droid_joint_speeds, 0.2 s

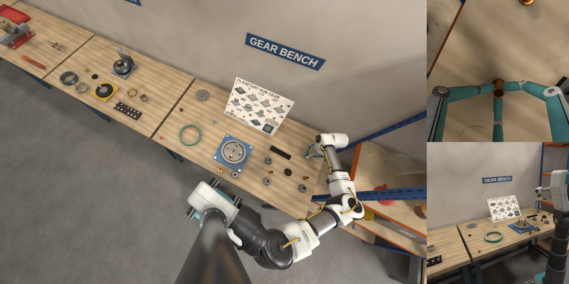R joints 72 37 -87 68 79 -77 -68, 679 -314 33, 0 0 -100, -18 98 0, 15, tips 0 -13 199, 14 8 199, -12 7 199. Torso joints 473. Base. Camera 24 25 1122, 29 22 -93, 60 -80 -1

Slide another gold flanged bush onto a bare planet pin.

[0.10, 0.08, 0.00, 0.36, 0.06, -0.15, 0.22, 1.00, 0.000, 0.000, 0.000, 0.000, 0.000, 0.000, 0.000, 0.000, 0.000, 0.003, 0.000, 0.000, 0.00]
